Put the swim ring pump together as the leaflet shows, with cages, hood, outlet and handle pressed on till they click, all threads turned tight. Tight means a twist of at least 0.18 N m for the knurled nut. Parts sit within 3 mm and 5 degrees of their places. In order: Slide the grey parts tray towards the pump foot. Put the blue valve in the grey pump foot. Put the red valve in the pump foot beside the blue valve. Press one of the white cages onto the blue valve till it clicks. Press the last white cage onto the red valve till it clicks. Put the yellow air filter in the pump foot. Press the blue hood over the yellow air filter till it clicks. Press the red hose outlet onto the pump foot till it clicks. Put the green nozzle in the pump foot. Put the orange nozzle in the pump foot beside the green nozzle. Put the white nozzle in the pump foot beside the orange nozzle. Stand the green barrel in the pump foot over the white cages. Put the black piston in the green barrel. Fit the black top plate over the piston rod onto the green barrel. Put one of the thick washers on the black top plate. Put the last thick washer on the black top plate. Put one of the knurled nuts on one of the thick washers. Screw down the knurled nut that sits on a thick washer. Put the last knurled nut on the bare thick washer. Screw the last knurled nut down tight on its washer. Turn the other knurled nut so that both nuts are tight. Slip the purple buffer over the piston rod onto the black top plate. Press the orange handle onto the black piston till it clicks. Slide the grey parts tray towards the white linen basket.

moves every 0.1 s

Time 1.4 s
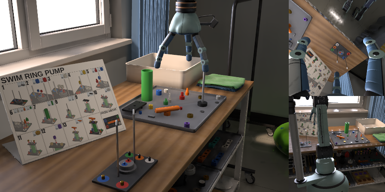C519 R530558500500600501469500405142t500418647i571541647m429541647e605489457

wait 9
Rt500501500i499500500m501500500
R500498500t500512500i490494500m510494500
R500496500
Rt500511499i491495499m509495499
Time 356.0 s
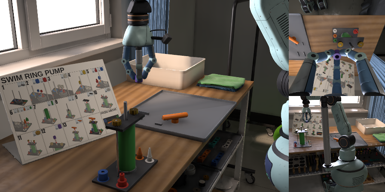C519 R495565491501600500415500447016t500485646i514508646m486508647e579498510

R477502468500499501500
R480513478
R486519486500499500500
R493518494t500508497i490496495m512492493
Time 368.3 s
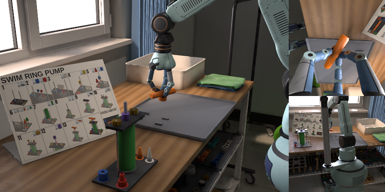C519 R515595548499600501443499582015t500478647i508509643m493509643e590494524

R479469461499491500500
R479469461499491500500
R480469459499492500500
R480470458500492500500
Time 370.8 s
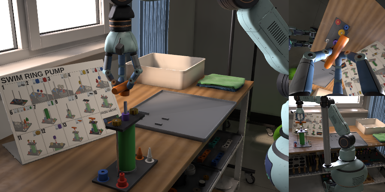C519 R484569481502600498412502548014t500478647i508509642m493509643e568507504

R500506500499501497500
R500505500499501498500
R500505501498501498500
R500506501498501497500
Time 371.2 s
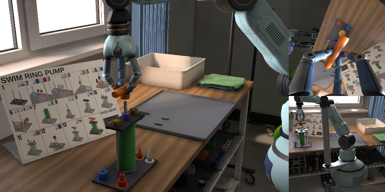C519 R484572481505600496413506549014t500478647i508509642m493509643e566509504

R500506500498501497500i492487492m508485492
R500505500
R500504500
R500503500
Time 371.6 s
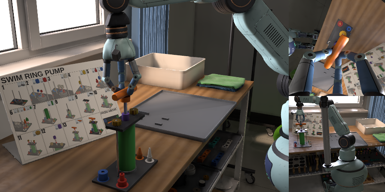C519 R484574481507600495414509550014t500477647i508509642m493509643e564510505

R500504500
R500505500
R500505500
R500505500
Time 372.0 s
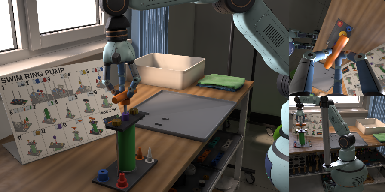C519 R484576481507600495414509550014t500477647i508509642m493509643e564510505

R500505500
R500503500
hold
hold
R500503500t500523488i489485490m511483489
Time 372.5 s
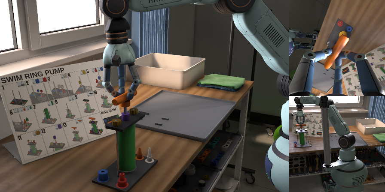C519 R484577481507600495414509550014t500477647i508509642m493509643e564510505

R500507500t500528485i483482485m516481484
R500508500t500528484i483482484m517480483
R500510500i483482484
R499512500
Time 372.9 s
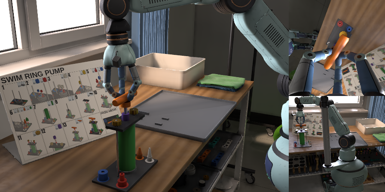C519 R484578481507600494414509550013t500478646i507508642m494508642e564510505

R499513500t500528485i481485484m519484483
hold
hold
R499507500
R499502500
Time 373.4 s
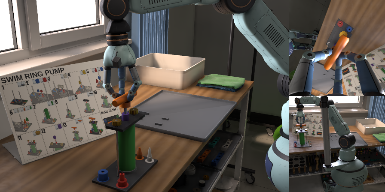C519 R484579481507600494414509549013t500478646i506509641m495509641e564510505

R499499500
R499497500
R499496500
R500496500
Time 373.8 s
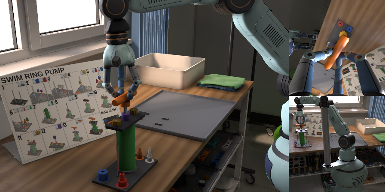C519 R484578481508600495414509550013t500479646i506509642m495510641e564510505

R500499500
R499501500
R499502500
hold
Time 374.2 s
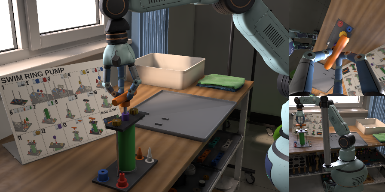C519 R484578481508600495414509550013t500479646i506509642m495510641e564510505

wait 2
Rt500514494i490491493m510491493
Rt500499500i499500500m501500500
Rt500498500i502501500m498501500
Rt500496500i503502500m497502500
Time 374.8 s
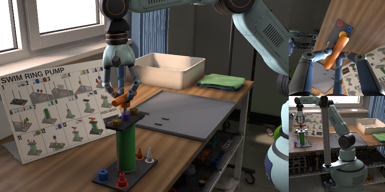C519 R484578481507600495414509550017t500476646i507510642m494511642e564510505

Rt500491500i512505502m487506502
Rt500489500i515505503m484506503
Rt500494500i515504503m484504503
Rt500499500i510502502m489502502
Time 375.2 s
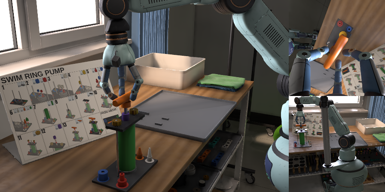C519 R484578481507600495414509550041t500466646i521515645m480516645e564510505

Ri506501502
Ri504501501m496500501
hold
hold
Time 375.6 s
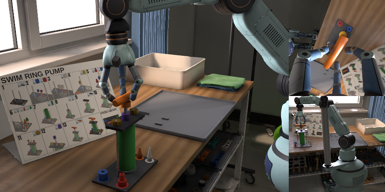C519 R484578481507600495414509550047t500467646i527516646m473516646e564510505

R500490500
R502481502
R511476508500500499500
R522477517
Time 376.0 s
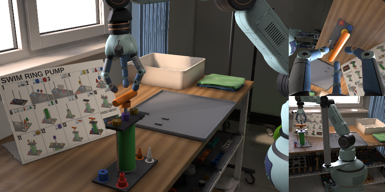C519 R487570484508600495414509549048t500467646i527516646m473516646e566508506

R534487524499500499500
R541500529
R544510530
R543516529500499499500
